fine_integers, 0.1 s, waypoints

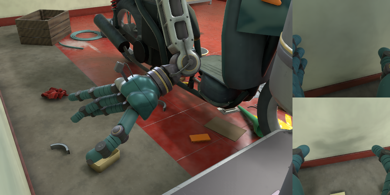R 372 -467 409, 90 -10 -42, -15 -99 -8, 175, tips 0 -104 232, 37 162 209, 0 99 235, -37 162 209. L 459 182 445, 95 -26 -19, -26 -97 3, 202, tips 0 120 232, 37 -117 234, 0 -117 234, -37 -117 234. Camera 540 91 853, -47 -72 -51, -84 55 0
37152,-46664,40875,26209,-2631,16843,17490,0,-10439,23194,3685,16209,20866,0,9881,23454,-3685,16209,20866,45911,18187,44504,22670,-2657,18662,20170,0,11956,23179,3685,-11692,23447,0,-11692,23447,-3685,-11692,23447

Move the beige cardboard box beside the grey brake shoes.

33544,-49886,36885,29426,-2326,13298,14740,0,-9327,23218,3685,16462,20618,0,8032,23459,-3685,16462,20618,45942,18224,44462,22672,-2655,18660,20170,0,11956,23180,3685,-11692,23447,0,-11692,23447,-3685,-11692,23447
